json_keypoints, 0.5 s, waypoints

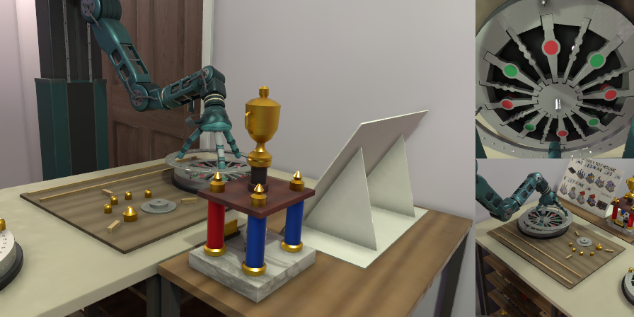R 585 6 78, 0 0 -100, -78 62 0, 148, tips 0 -106 140, 89 51 144, -89 51 145. Base. Camera 1260 -828 353, -56 79 -24, 81 59 5
{"arm": {"points": [585.1, 6.0, 197.9, 650.5, -46.9, 78.0, 519.5, 58.0, 77.8], "thumb": [0.0, -105.8, 140.1], "index": [88.8, 51.3, 143.7], "middle": [-88.6, 51.1, 144.7]}, "base": [0.0, 0.0, 0.000]}

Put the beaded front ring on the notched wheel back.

{"arm": {"points": [585.6, 42.8, 185.1, 651.0, -9.4, 65.0, 519.7, 95.1, 65.2], "thumb": [0.0, -117.4, 131.0], "index": [105.3, 60.8, 127.7], "middle": [-104.3, 60.3, 128.9]}}
